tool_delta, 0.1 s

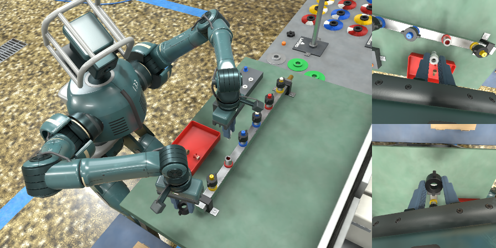R -97 831 449, 0 100 0, -94 0 34, 31. L 45 810 686, -1 100 1, -55 1 -83, 18. Base. Camera 986, -8 74 67, 99 11 0

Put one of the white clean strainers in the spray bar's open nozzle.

R500500500500500500469 L513530521500501500494 B500500500
